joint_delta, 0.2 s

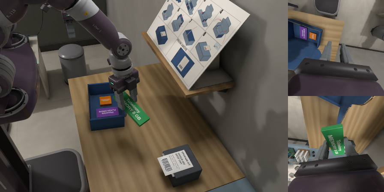R joints 6 17 23 102 -13 34 72, 446 -256 248, 8 -13 -99, 92 39 2, 48. L joints 0 -19 39 114 0 46 0, 314 188 303, -1 0 -100, -1 100 0, 30. Torso joints 783. Base. Camera 271 -818 846, 28 66 -69, 94 -34 5

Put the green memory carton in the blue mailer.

R423450518552476531668492 L501500500500501499499500 B500500500
